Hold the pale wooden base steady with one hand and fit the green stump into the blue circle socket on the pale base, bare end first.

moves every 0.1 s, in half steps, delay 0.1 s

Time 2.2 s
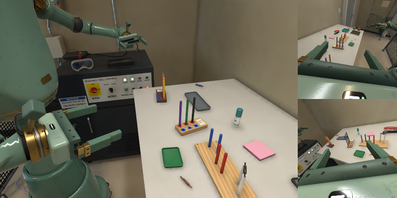C530 R467563335574518565564512424110e355558300 L476550486544517412410509457110e382523531

hold
Re499488480
Re500468451
Re503454435
R498498500e506448436
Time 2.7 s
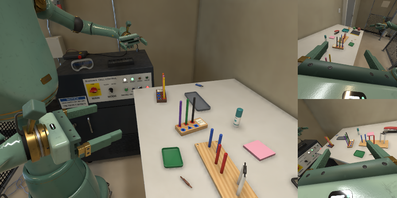C530 R467563335574518565564512424110e355555295 L477550487544517412410509457110e382523531

Re510448441
R498500500e514452449
Re515456457
R505500503502502498472e513478480 L503496493502500502460
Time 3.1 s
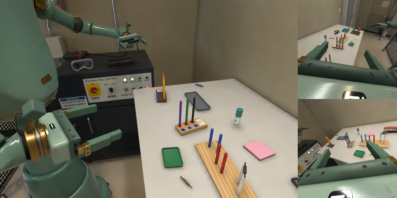C530 R467563335574518565564512424110e357544282 L477550486544517412410509457110e382523531

R517500515505504491500e511516514 L512492478507500503460
R529502530505510483500e510552547 L526486459513500506460
R539506538507516479500 L535482445516500510460
R544506547506520477500 L540480438518500511460
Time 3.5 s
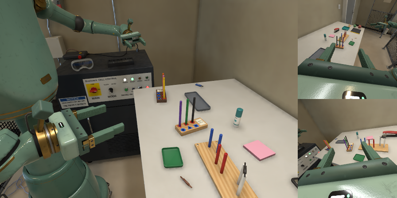C530 R472563339578510562561509421082e359546284 L480548480543524413410508458056e385522530

R547506551505524479500 L540478435520500511481
R545506553503528481500 L540478435522500511500
R542504556502530486500 L540478437522500511500
R542502560501532494500 L540478437520500511500
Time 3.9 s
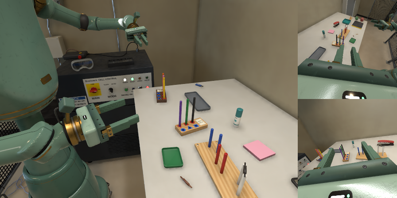C530 R481565350588496547547503412082e362561305 L489544467540539417409507459022e395520528

R545498561500532500500 L540478437520500511500
R547494561499532506500e576492493 L542478434520500511500
R548496557496528515500e595484488 L540478435520500511500
R552498554494522523500e601482499 L540478437522500509500
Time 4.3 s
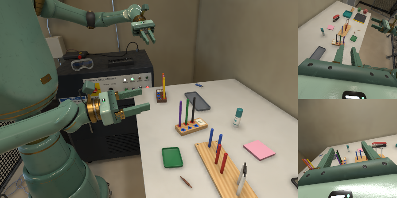C530 R491564364597497525525503403082e372565315 L498539453536553423408505460022e409517522

R554496554490514528500e603478511 L538478439522500509500
R553492552489508532500e602470515 L538476437520500511500
R552488546489502532500e600462516 L538476437520500511500
R548486543489498532500 L538476435520500511500
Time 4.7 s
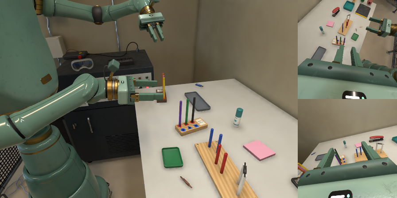C530 R503563375597517515516500401082e393561317 L507535440531567432408503461022e424511511

R543482541489492532500 L538478437520500509500
R538478542491488530500 L538478439520500509500
R530474546492484528500e566454521 L537478441520500509500
R524468549494484525500e524502581 L533478442518500509500
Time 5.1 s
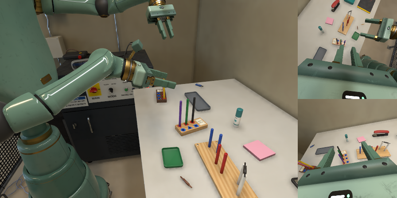C530 R512559384590539519522497402082e412551321 L515531427525578442407502462022e437502494

R518470546497484521500e479538643 L530480446515500508500
R507484539499484518500e471532643 L525482455513500506500
R501488528498486512500e486506598 L519484466511500504500
R499490520499490508500e496496560 L514490473509500505500
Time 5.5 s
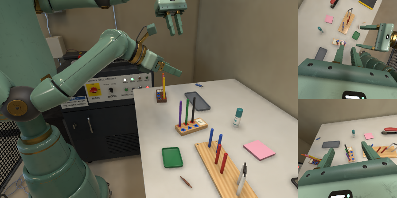C530 R515554394580552529534499406082e413553344 L522527416520585451407500463022e445492473

Re499496529 L508496485
R498498502
R498500502500500500500
hold
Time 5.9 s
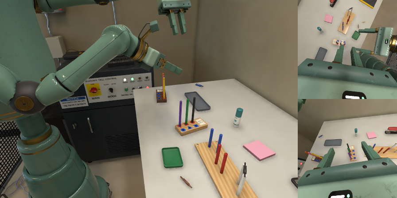C530 R515553396578554531537500407082e412553351 L523526413518587453407500463022e446488463

R500498498 L500498500
hold
hold
hold
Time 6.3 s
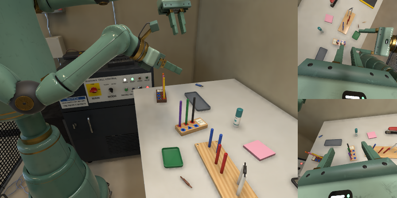C530 R515553396578554532538500407082e412553351 L523526414518587453407500463022e446488463

hold
R498498500 L498498500
R498498500 L496498501
hold
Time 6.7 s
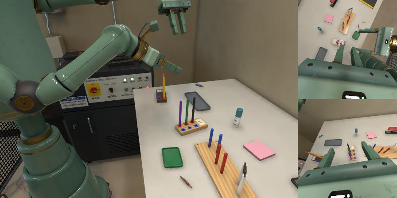C530 R515553396578554532538500407082e412553351 L523526414518587453407500463022e446488463

hold
hold
hold
R498502500 L500502498
R498510500e497512509 L500510498e500510502
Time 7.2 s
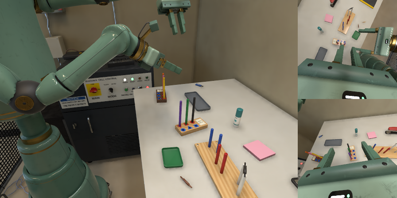C530 R515553396578554532538500407082e412553351 L523526414519587453407500463022e445488464

R500522500e498524512 L500522500e503520506
R500532500e498536512 L500530502e503530508
R500538500e498542511 L500538500e504538510
R500546500e495546509 L500546500e504544512
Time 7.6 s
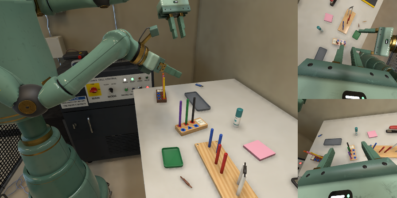C530 R515558396578554532538500407082e411557353 L523530414519587453407500463022e446492465

R498552500e495548509 L500550500e504546512
R498550500e495548509 L498548500e504546512
R498544500e499546506 L498544500e506544511
R500540500e501544504 L500542500e506542511
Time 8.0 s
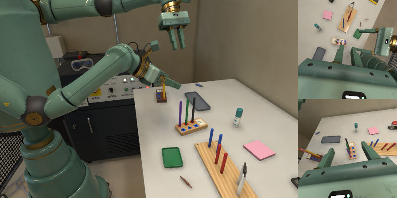C530 R515569396578554532538500407082e410567355 L523541414518587453407500463022e447502467

R500540498e503544504 L500538500e506540509
R500540498e503544504 L500538500e506540511
R498540500e503544504 L498540500e506540511
R498538500e503544504 L498540500e506540511
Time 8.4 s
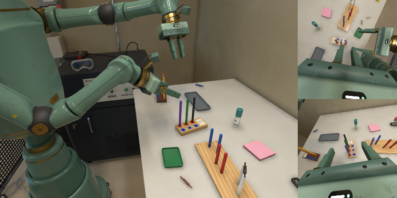C530 R515578396578555532538500407082e410577356 L523550414518586453407500463022e448511469

R498540500e503544506 L498540500e506542511
R500540500e503544506 L500540500e508542511
R500542500e503546504 L500542500e508542511
R500540500e505546503 L500540500e508542511
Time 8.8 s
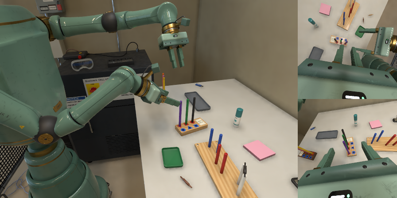C530 R515586396578555532538500407082e410586356 L523559414518587453407499463022e449520472

R498542500e503546504 L498540500e508542513
R498542500e503546504 L498540500e508542513
R498542500e503546504 L498540500e508542511
R500540500e505546503 L500540500e508542511
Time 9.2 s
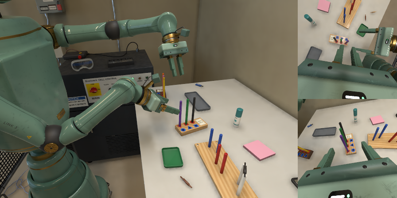C530 R515595396578555532538500407082e411596357 L523568414518587453407499463022e451529475

R500536500e505544503 L500538500e508540511
R498536500e505544503 L498538500502500500500e508540511
R498538500e503546504 L498538498e508540513
R498542500e505548503 L498540500e511542514
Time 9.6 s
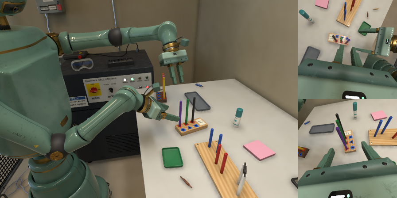C530 R515604396578554532538500407082e411606358 L523576414518587454407500463022e453537478

R500538500e505548503 L500538500e511540514
R498530500e509546503 L498530500e511538514
R498522500e509538503 L498520500e508530513
Re505522503 L498510500
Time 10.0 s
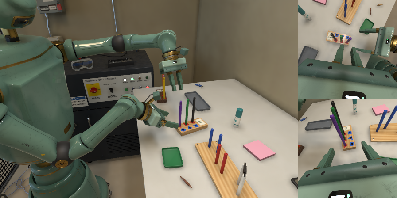C530 R515612396578555532538500407082e412616358 L523585414518587454407500463022e455546481

hold
L496498499500500498500
hold
hold
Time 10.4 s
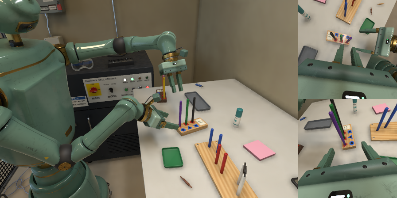C530 R515613396578554532538500407082e413619359 L523585414519587454407500462022e455548482

hold
R507512503e504502489 L517506495
R513526506e511500482 L535512488500500502500
R522536509e509498490 L543524479
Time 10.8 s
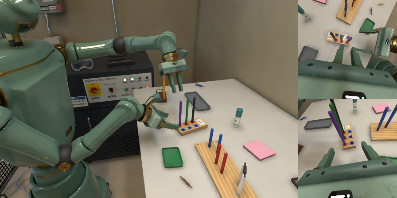C530 R515614396578554532538500407082e413619358 L524586414519587454407501462022e456548480

R526540510500502500500e507496503 L540534473
R526540512e508494511 L526540473498500500500
R526538512 L514542477
R526532512 L509536480
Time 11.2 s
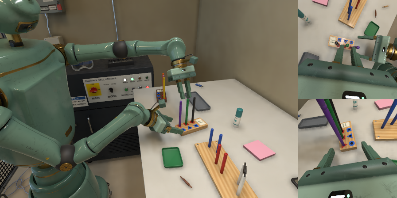C530 R521622398578555531537500407082e415618358 L532592409518587454407499463022e458551467

R524528510500500500494 L506526485
R517522507 L503512491
R511516504
R507508503
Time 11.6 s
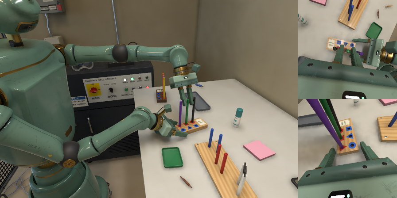C530 R526629401578555531537500407076e418616360 L534598406518587453407499463022e458553461

hold
hold
R500502500500500500492
L498500500
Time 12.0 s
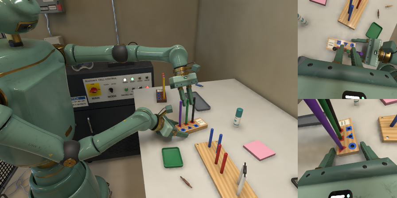C530 R527629401578555531537500407076e418616360 L534598406518587453407499463022e458553462

hold
hold
hold
R500502500500500500460
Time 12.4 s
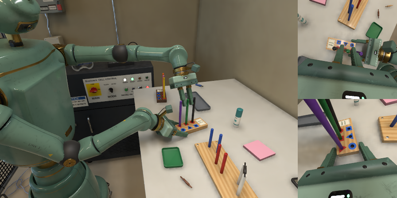C530 R527629401578554531537500407068e418616360 L534598406518587453407499463022e458554462

R500502500500500500460
R500502500498502500490
R500502500500502500490
R498502500500500500490
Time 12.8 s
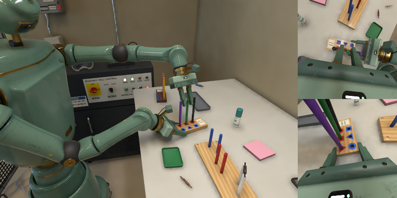C530 R527629401578554531537500407060e418616360 L534598406518587453407499462022e458554462

hold
hold
hold
hold
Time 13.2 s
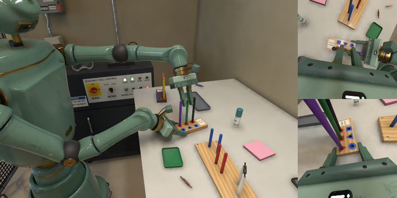C530 R527629401578554531537500407060e418616360 L534598406518587453407499463022e458554462

L502498500
L502498502500500500478
hold
hold
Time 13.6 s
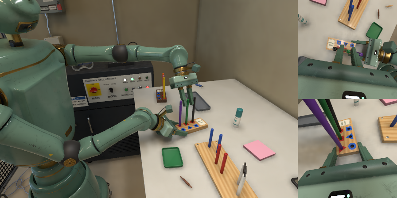C530 R527629401578554531537500407060e418616360 L534598406518587453407499463014e458553461

hold
hold
L500494500
L500488500
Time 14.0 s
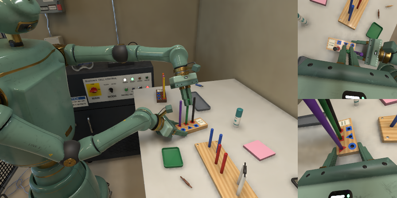C530 R527629401578554531537500407060e418616360 L534598406518587453407499463009e458553461

L498480498
L498478500
L500478500
L500484500
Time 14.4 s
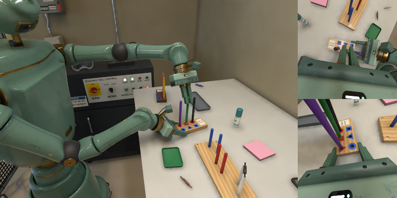C530 R527629401578554531537500407060e418616360 L534595406518587453407499462009e458552461

L500490500
hold
hold
hold
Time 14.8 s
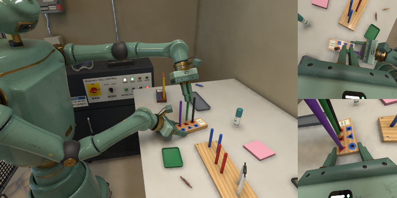C530 R527629401578554531537500407060e418616360 L534593406518587453407499463009e458550460

L496500487
L493500471
L486500462
R500502498 L479500461
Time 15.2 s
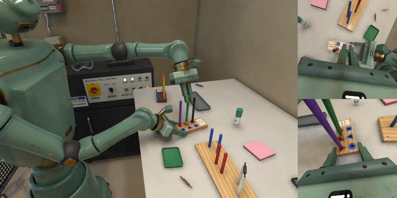C530 R527629401578554531537500407060e418616360 L534593403518587453407499463009e458550459

L477500471
L480500479
L488500490500500500500
hold
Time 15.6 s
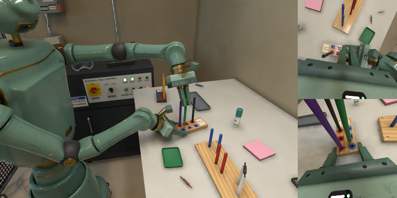C530 R527629401578554531537500407060e418616360 L530593396518587453407499462009e458551460

hold
hold
hold
L500498498
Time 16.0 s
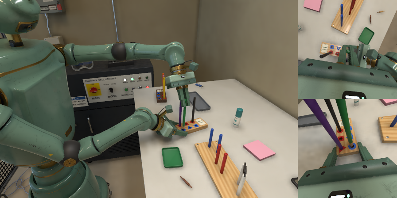C530 R527629401578554531537500407060e418616360 L529593396518587453407499462009e458551460

L502498498
hold
hold
hold
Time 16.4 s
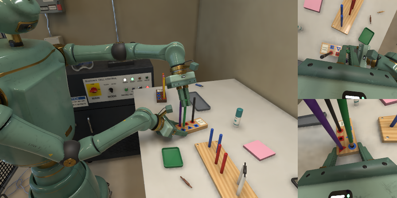C530 R527629401578554531537500407060e418616360 L529593396518587453407499463009e458551459

L498500500
L498502498
L498504498
L498504498
